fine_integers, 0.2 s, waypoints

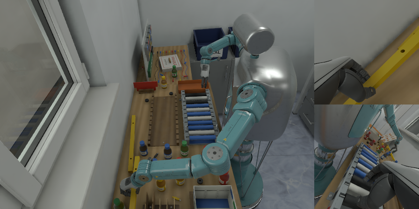R 292 -224 133, 0 0 -100, 1 100 0, 40, tips 15 19 124, 21 74 125, 4 74 125. L 512 597 67, -9 -2 -100, -96 -25 10, 18, tips 15 -30 124, 20 -63 125, 5 -63 126. Base. Camera 178 990 1013, 28 -70 -65, -95 -29 -9
29237,-22384,13341,191,31409,-15,4007,1548,1933,12411,2118,7445,12498,431,7435,12513,51159,59679,6691,24291,-18736,-980,1791,1532,-3016,12388,1956,-6297,12536,462,-6318,12568,0,0,0

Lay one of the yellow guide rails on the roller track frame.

29204,-22406,13336,191,31409,-11,4008,1556,1927,12408,2114,7452,12496,429,7428,12517,50842,58094,11792,24282,-18733,-993,339,1825,-6038,11105,1966,-4151,11715,500,-5103,12040,-1,-18,0
